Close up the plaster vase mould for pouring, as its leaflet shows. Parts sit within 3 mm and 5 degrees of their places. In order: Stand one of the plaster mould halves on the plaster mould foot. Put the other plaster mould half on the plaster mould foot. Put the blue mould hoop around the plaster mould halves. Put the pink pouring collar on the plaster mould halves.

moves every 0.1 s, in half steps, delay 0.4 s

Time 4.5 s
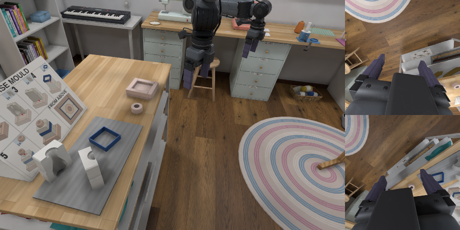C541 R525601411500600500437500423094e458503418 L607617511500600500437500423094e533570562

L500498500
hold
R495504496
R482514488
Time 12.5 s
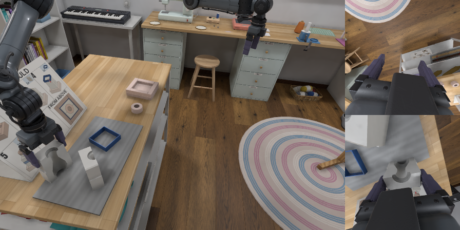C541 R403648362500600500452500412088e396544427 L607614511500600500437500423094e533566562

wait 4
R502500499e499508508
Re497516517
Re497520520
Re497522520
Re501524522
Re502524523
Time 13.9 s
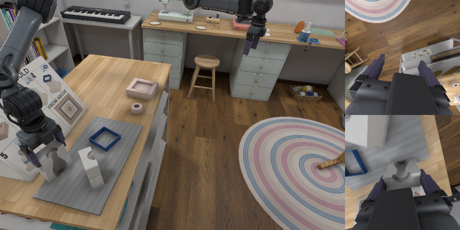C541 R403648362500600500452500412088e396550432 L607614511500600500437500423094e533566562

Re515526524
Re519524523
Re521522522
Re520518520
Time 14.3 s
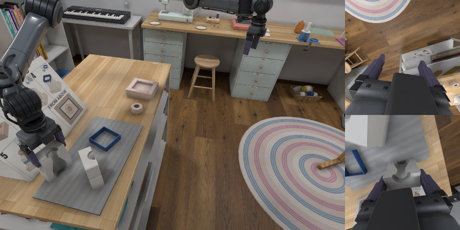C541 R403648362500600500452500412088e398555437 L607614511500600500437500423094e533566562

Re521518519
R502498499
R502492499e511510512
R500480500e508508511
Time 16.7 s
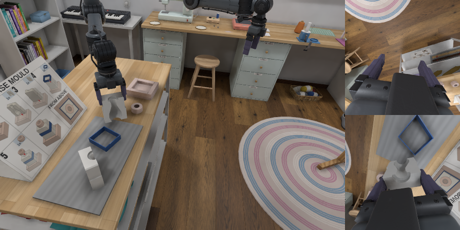C541 R445639429500600500407500464088e411576512 L607614511500600500437500423094e533566562

R536496615502530499500
R534496616502528499500
R533496619500526500500
R528498615500524500500
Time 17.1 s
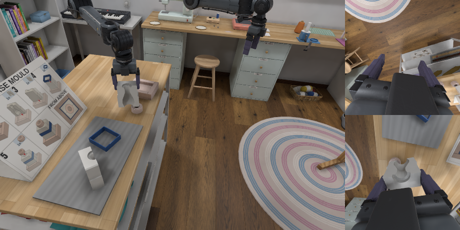C541 R456637453500600500401500489088e394571518 L607614511500600500437500423094e533566562

R522498607501522502500
R518500590501518502500
R510504559500512500500
R505504531500508500500
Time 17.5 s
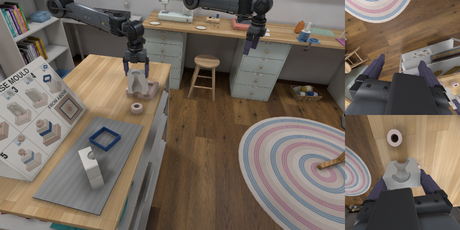C541 R464637480501600500401501512088e378568503 L607614511500600500437500423094e533566562

hold
R502500499
hold
hold
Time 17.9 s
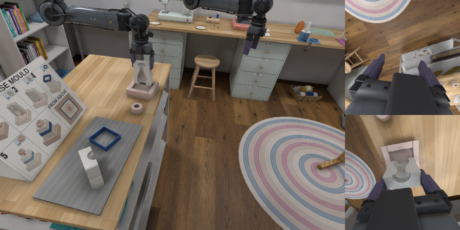C541 R468637500500600500403500526088e380570485 L607614511500600500437500423094e533566562

hold
hold
hold
R500506497
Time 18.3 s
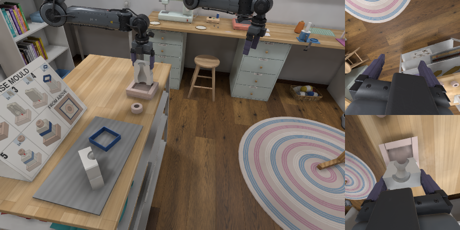C541 R468637501500600501404500528088e381570485 L607614511500600500437500423094e533566562

R500516497
R500520497
R500520500
R500520500
R500520500
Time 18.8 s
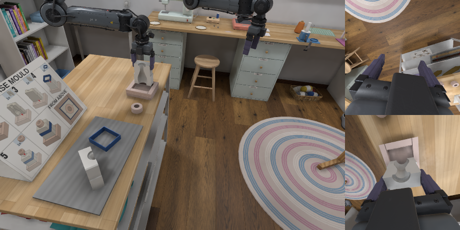C541 R468639501500600500404500527088e381570485 L607614511500600500437500423094e533566562

hold
hold
R500500500500500500500
hold
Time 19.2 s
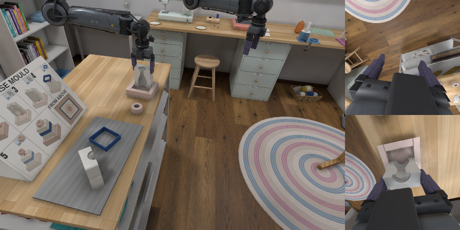C541 R468644500500600500404500527088e381570488 L607614511500600500437500423094e533566562

R500502500500500500510
hold
hold
hold
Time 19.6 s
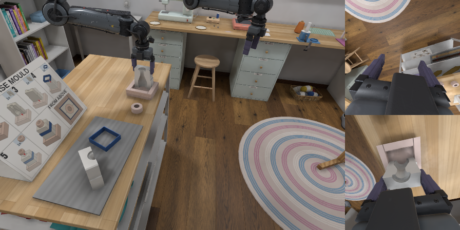C541 R468645500500600500404500527088e381570489 L607614511500600500437500423094e533566562

hold
hold
hold
hold
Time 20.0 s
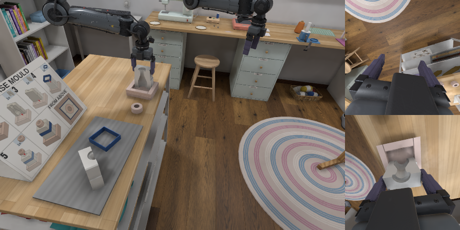C541 R468645500500600500404500527094e381570489 L607614511500600500437500423094e533566562

R500490500
R500480500
R502468499
R498460494
R494468475500502500500
R490480448500506500500
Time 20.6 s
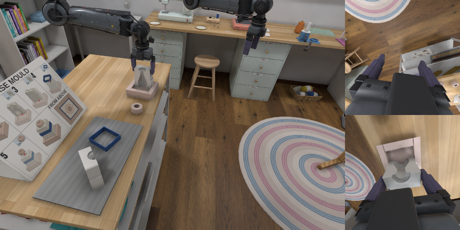C541 R468644501500600500404500527094e381570489 L607614511500600500437500423094e533566562

R485490417500510500500
R479496392500514500500
R474500378500516500500
R474504374498516501500
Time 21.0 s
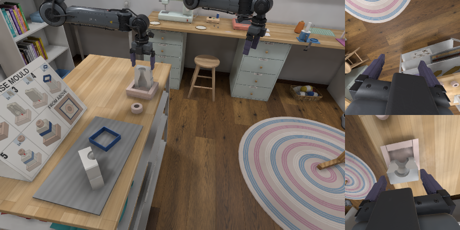C541 R468637498500600500404500528094e380569486 L607614511500600500437500423094e533566562

R474504374498518501500
R472504372498518501500
R474504374498518501500
R476502374498520501500
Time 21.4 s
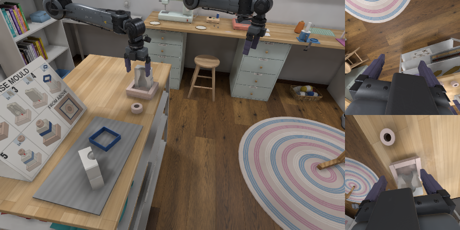C541 R464635476501600501407500537094e380568506 L607614511500600500437500423094e533566562

R476502374498522501500
R475500373498522501500
R475500373498522501500
R476500374498522501500
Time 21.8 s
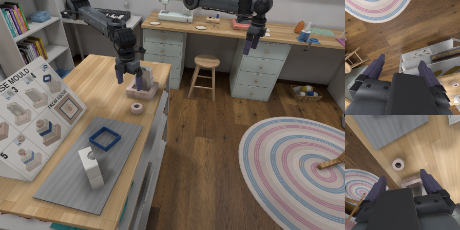C541 R457636449500600501413500549094e397573514 L607614511500600500437500423094e533566562

R475498375498522501500
R474498374497520500500
R474498374499518498500
R475498375500518500500
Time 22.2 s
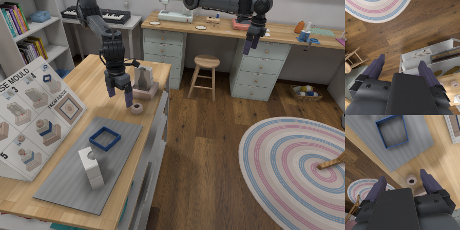C541 R451637421500600501422499563094e412578501 L607614511500600500437500423094e533566562

R474498374498516501500
R475500375498516501500
R476502384498514501500
R478504398498512501500
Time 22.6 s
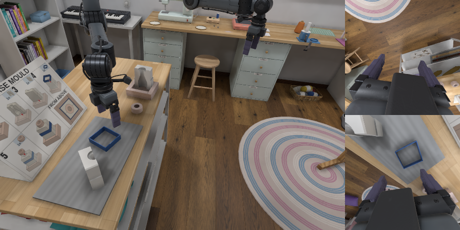C541 R446637394500600501433500574094e422578480 L607614511500600500437500423094e533566562

R485508427498508501500
R491508457498506501500
R497508482
hold
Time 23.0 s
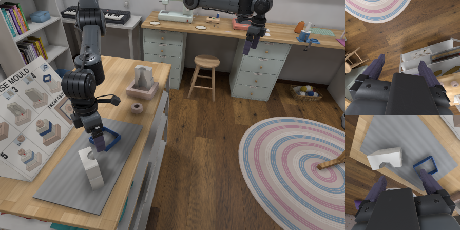C541 R440637367500600501442499582094e427569454 L607614511500600500437500423094e533566562

hold
R500500500
hold
hold
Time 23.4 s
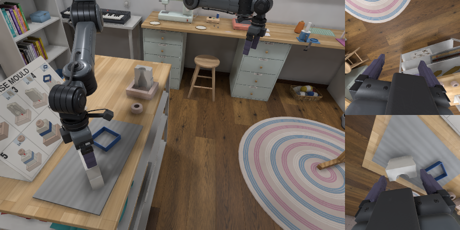C541 R438639356500600501447499585094e429561442 L607614511500600500437500423094e533566562

hold
R499518498499500498500
R499538496
R499544496
R499536498
R500522500
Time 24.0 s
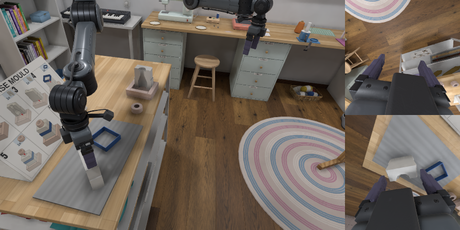C541 R438639356499600500447499585094e429561442 L607614511500600500437500423094e533566562

hold
hold
R501500502500500500460
R501500502500500500460
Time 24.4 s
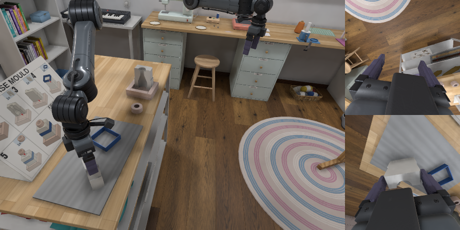C541 R437647355500600500447500585094e430558438 L607614511500600500437500423094e533566562

R500500500500500500460
hold
R500498500500500500460
R500498500500500500490
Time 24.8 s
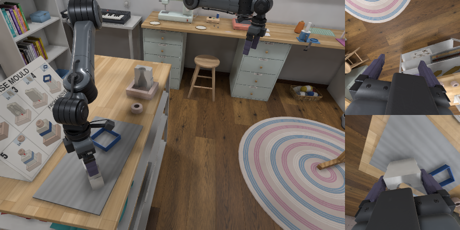C541 R437648355500600500447500585094e430558438 L607614511500600500437500423094e533566562

R500498500500500500490
R499498498500500500490
hold
hold
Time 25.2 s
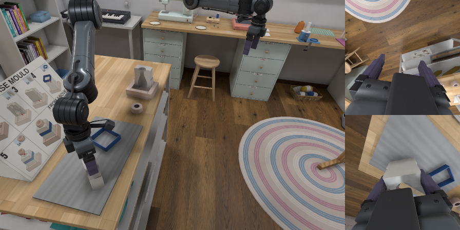C541 R438648355500600500447500585088e430558438 L607614511500600500437500423094e533566562

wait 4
R499498498
hold
R499498498
hold
hold
R500490497
R499482498
R500472500
R501462502
R506460518500498500500
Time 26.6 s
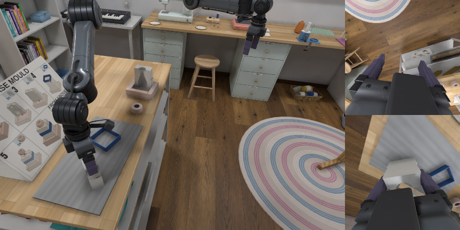C541 R437648355500600500447500585088e429558437 L607614511500600500437500423094e533566562

R512466541500494500500
R519480575500490500500
R526488597500486500500
R530494611500484500500
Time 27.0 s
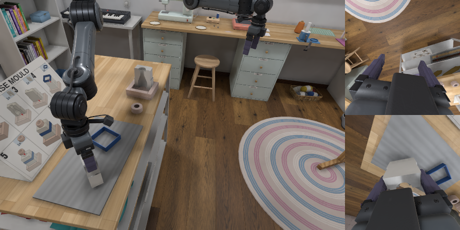C541 R437643355500600500447500585088e429560441 L607614511500600500437500423094e533566562

R533496614500482500500
R534496613502482499500
R536492615503482500500
R536488612501480502500
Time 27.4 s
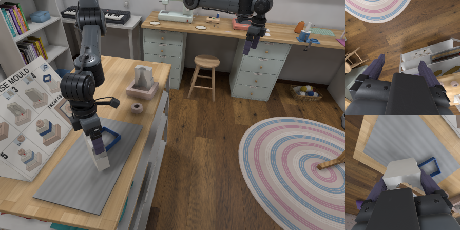C541 R441637370500600499441501580088e427571458 L607614511500600500437500423094e533566562

R536486612500480500500
R538482611500478500500e462500584
R536480612500478500500e456494576
R532482613500478500500e448490562
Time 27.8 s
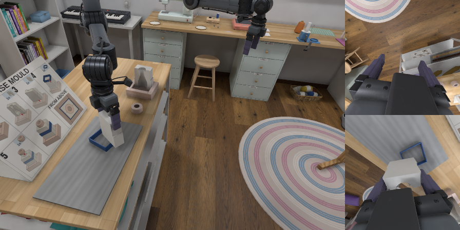C541 R449636396500600500430500572088e421578481 L607614511500600500437500423094e533566562

R529484612502478499500e443488551
R524490613502478499500e437484543
R519498616500478500500e430478536
R511506618500478500500
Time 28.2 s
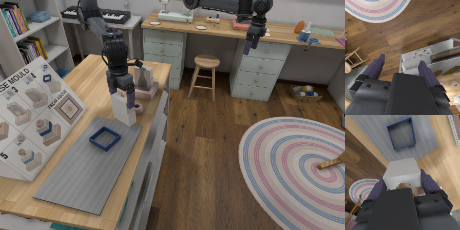C541 R457632421500600499420500559088e411578499 L607614511500600500437500423094e533566562

R506514619500478500500
R505520617500480500500
R504522615500482500500
R505520607500486500500
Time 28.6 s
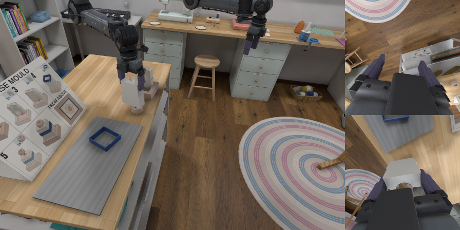C541 R462630446500600500411500545088e397574509 L607614511500600500437500423094e533566562

R506518594501490502500
R506514567
R506508540500498500500
R503502518
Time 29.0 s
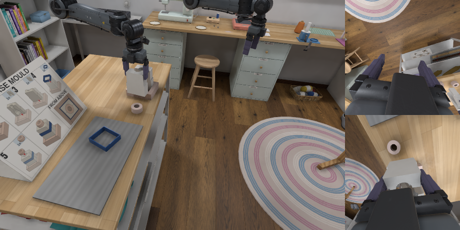C541 R463634473501600500405501531088e380569506 L607614511500600500437500423094e533566562

hold
hold
hold
hold
